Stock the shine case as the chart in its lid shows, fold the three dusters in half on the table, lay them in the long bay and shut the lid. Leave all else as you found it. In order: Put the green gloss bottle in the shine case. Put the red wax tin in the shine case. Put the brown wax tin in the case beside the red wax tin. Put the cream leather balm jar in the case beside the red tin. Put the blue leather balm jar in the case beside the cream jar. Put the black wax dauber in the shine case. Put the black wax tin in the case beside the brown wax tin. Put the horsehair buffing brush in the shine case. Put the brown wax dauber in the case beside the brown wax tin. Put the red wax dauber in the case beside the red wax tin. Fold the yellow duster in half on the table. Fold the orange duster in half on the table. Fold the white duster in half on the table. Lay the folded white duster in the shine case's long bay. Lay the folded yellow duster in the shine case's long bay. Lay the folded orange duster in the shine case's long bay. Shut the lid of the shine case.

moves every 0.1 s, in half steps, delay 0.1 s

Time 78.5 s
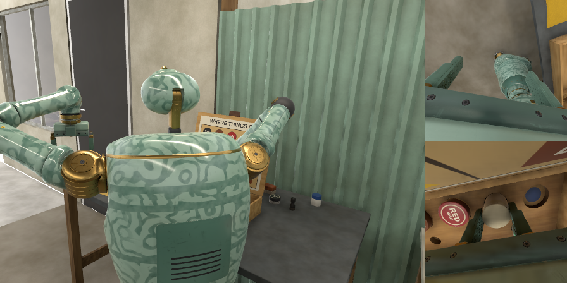C514 R524645547500600500582500443043e567536526 L371587507500600499594500534110e343547441

R499506498
R500506497
R500506500
R500498500
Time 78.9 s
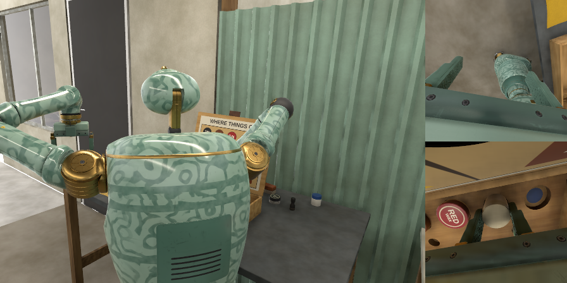C514 R524646547501600500582500443043e567536527 L371587507500600499594500534110e343547441

hold
hold
hold
hold
hold
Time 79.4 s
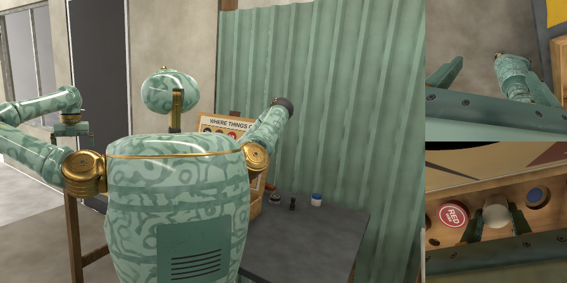C514 R524646547500600500582500443043e567536527 L371587507500600499594500534110e343547441

R502500499500500500511
hold
hold
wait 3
R499486498
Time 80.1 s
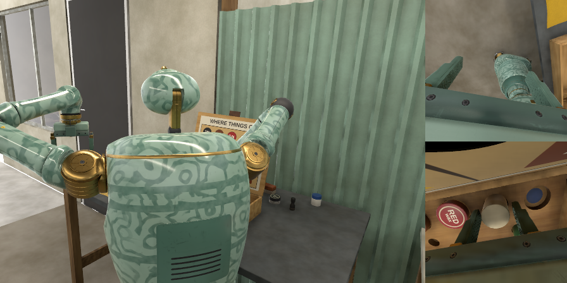C514 R524646547500600500582500443054e567536527 L371587507500600499594500534110e343547441

R500472500
R502460499
R502452496
R506444495
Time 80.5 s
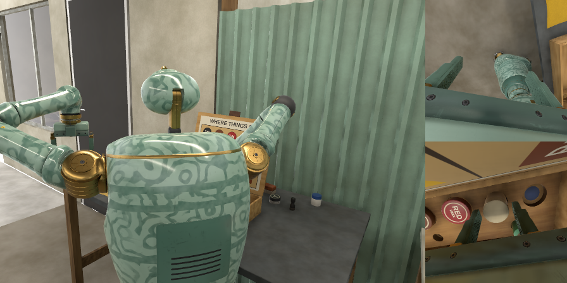C514 R524641547500600500582500443054e568533524 L371587507500600499594500534110e343547441

R515444491
R535454480
R554466471
R569480462
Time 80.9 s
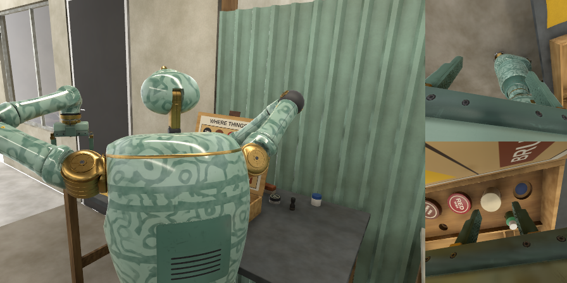C514 R528630545500600500582500443054e575528515 L371587507500600499594500534110e343547441

R577490456
R579494452
R579496452499500498506
R580498453
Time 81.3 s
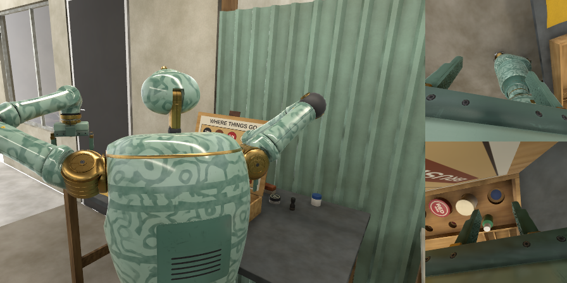C514 R543627536499600501583501444054e588529498 L371587507500600499594500534110e343547441

R582498452499502498506
R583498451
R583500451499500498504
R581500455
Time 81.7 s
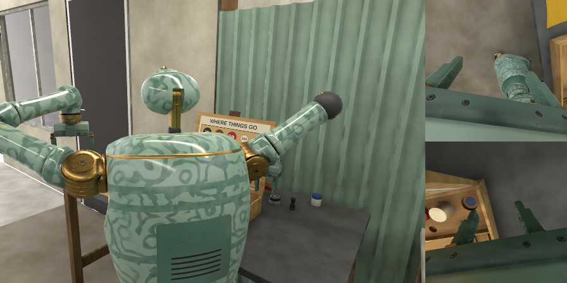C514 R559626526498600500582502443064e592526479 L371587507500600499594500534110e343547441

R581500460
R577500476
R575502495
R573506517e515520496
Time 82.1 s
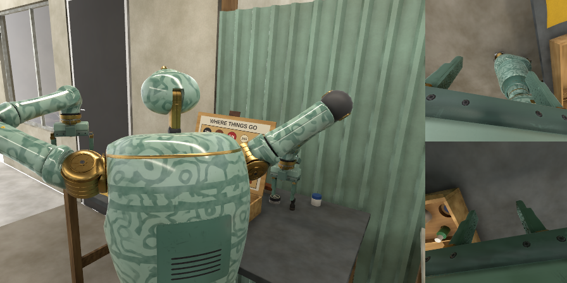C514 R576627519498600501583502444068e592525465 L371587507500600499594500534110e343547441

R571508536500500497503e519528515
R568510551e522532531
R566510560e522536541
R565510564e521538544
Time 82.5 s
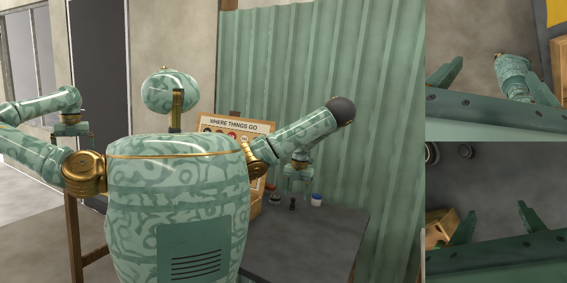C514 R590628526499600500583501444071e596531467 L371587507500600499594500534110e343547441

R565510564e518540547
R566510563e517544548
R566510563e515548546
R565510564
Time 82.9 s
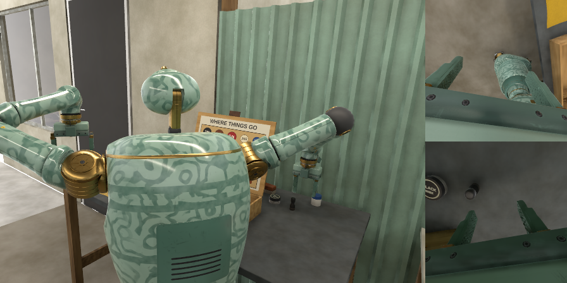C514 R604631539499600500583501444071e600540476 L371587507500600499594500534110e343547441

R563510562
R561510559
R556508556
R548508546500502497500
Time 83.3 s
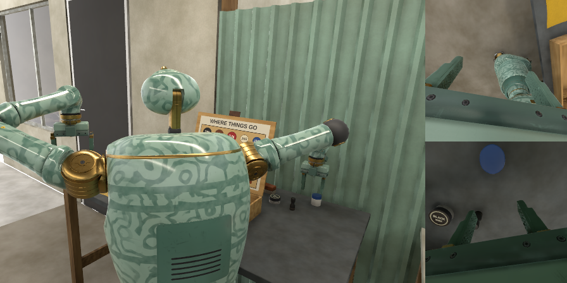C514 R617633553498600500583501444071e603551487 L371587507500600499594500534110e343547441

R539506538
R532504528
R524504522
R513502513
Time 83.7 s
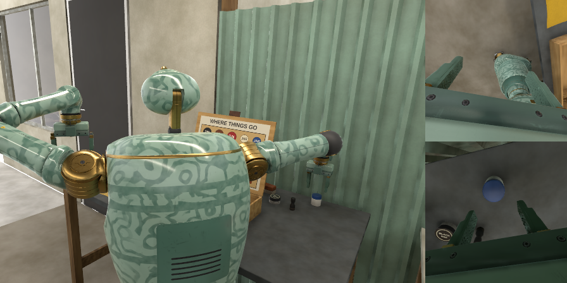C514 R626635562499600500582501443071e603564496 L371587507500600499594500534110e343547441

hold
R503498500
R502498499500500500500
hold
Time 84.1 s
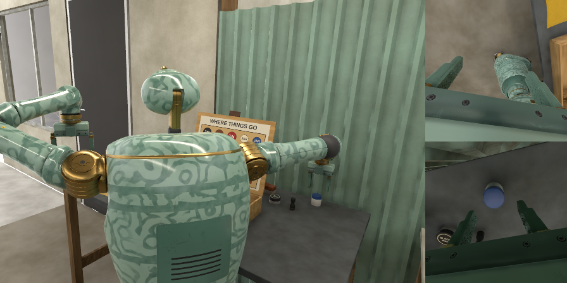C514 R628635563500600500582500443071e602565496 L371587507500600499594500534110e343547441

hold
R500522503500500500496
R499546506500500500493
R499558508
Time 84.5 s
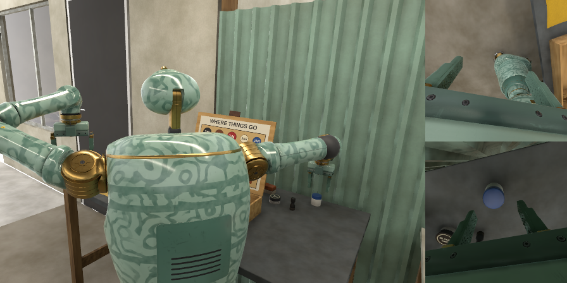C514 R627638563499600500582501443071e602568498 L371587507500600499594500534110e343547441

R501552507500500497500
R500532503
R500510500
hold
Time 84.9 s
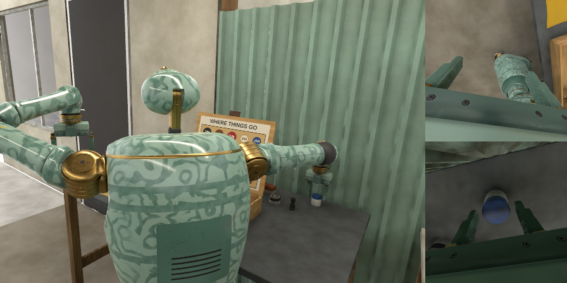C514 R627647565500600500582500443064e602572499 L371587507500600499594500534110e343547441

hold
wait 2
R500498500500502500494
hold
R500500500500500500494
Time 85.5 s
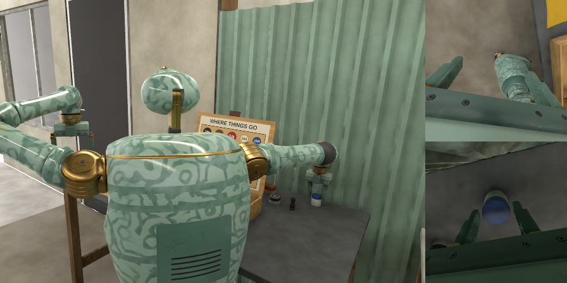C514 R627647565500600500582500443058e602572499 L371587507500600499594500534110e343547441

hold
R500500500500500500494
hold
R499500498501500502494
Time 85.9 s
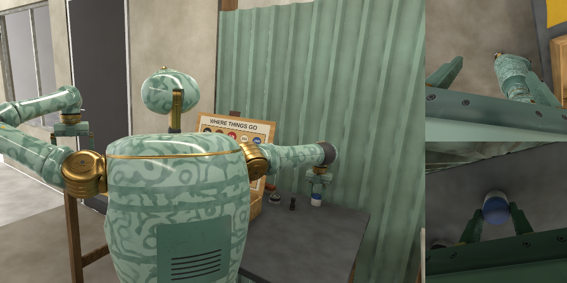C514 R627647565501600500582499443046e601573500 L371587507500600499594500534110e343547441

hold
R499500498500500500494
hold
hold
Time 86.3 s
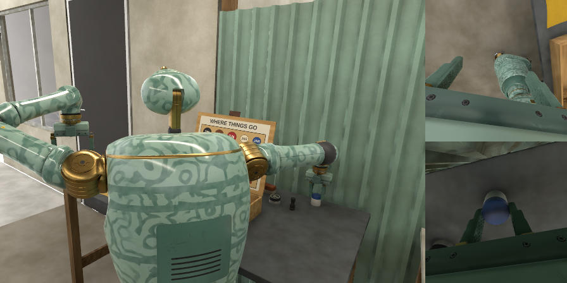C514 R627647565501600500582500443043e602572499 L371587507500600499594500534110e343547441

hold
R500488500
R500474500
R502458499
R500448497
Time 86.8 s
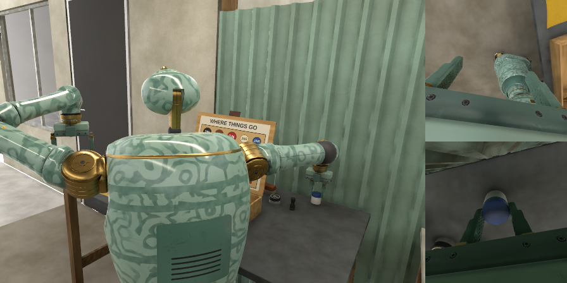C514 R627644565500600500582500443043e602571499 L371587507500600499594500534110e343547441

R498440497
R496434495
R487436487500498503500
R477444477
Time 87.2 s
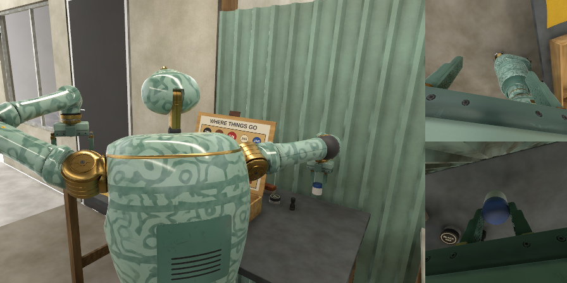C514 R626629563500600500582500443043e603563495 L371587507500600499594501534110e343547441

R466458466
R456474453e502438450
R448488442e500442442
R441496437
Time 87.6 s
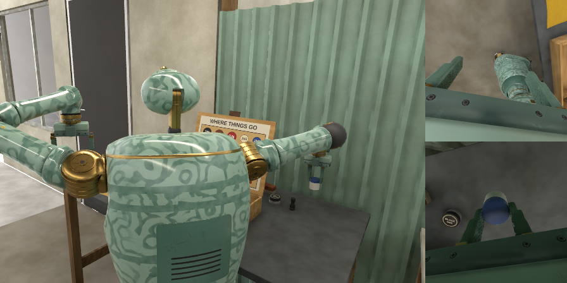C514 R617623554500600500583500443043e603550485 L371587507500600499594500534110e343547441

R439500434
R436500433
R437498435
R439498434
